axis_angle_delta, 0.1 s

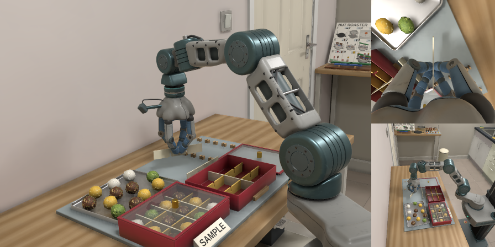R 641 -192 80, 0 0 -100, 18 -98 0, 4, tips 0 -11 157, 12 0 157, 0 12 156, -11 0 157. Base. Camera -88 697 520, 59 -75 -30, -80 -60 -5

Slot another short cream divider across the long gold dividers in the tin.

position: -0.8 0.4 2.4; rotation: 0.01 0.03 -1.00 2.0; gripper: 0.0; thumb: 0.0 1.1 -0.6; index: -1.7 0.0 -1.0; middle: 0.0 -1.6 -0.9; ring: 1.7 0.0 -1.0
base: 0.0 0.0 0.0
